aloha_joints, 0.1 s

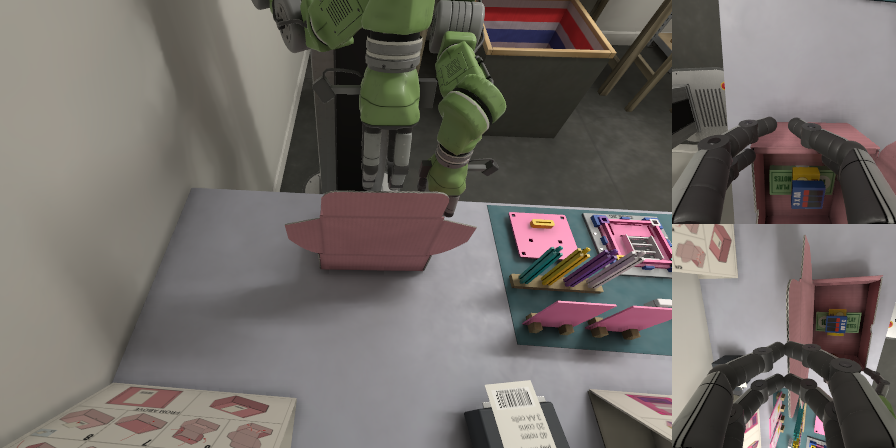R joints -24 6 69 54 109 151 -39, 565 -18 308, 29 -2 -96, -95 6 -29, 0, tips 18 -5 146, 18 7 147, -18 6 146, -18 -7 146. L joints -11 -23 67 58 135 127 -38, 463 125 89, 2 -1 -100, 100 -6 2, 10, tips 18 11 147, 18 -15 147, -18 -37 147, -18 49 146. Torso joints 752. Base. Camera 870 -87 661, -55 1 -84, 3 100 -1
[-0.185, -0.398, 1.173, 1.018, 2.356, 2.220, -0.668, 0.08, 0.018, 0.011, 0.147, 0.018, -0.015, 0.147, -0.018, -0.037, 0.147, -0.018, 0.049, 0.146, -0.422, 0.110, 1.203, 0.943, 1.899, 2.633, -0.687, 0.00, 0.018, -0.005, 0.146, 0.018, 0.007, 0.147, -0.018, 0.006, 0.146, -0.018, -0.007, 0.146, 0.752, 0.000, 0.000, 0.000]

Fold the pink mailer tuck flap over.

[-0.185, -0.386, 1.169, 0.999, 2.349, 2.228, -0.670, 0.00, 0.018, 0.005, 0.147, 0.018, -0.009, 0.147, -0.018, -0.037, 0.147, -0.018, 0.047, 0.146, -0.423, 0.109, 1.183, 0.959, 1.911, 2.620, -0.674, 0.00, 0.018, -0.003, 0.144, 0.018, 0.003, 0.145, -0.018, 0.003, 0.144, -0.018, -0.003, 0.144, 0.752, 0.000, 0.000, 0.000]
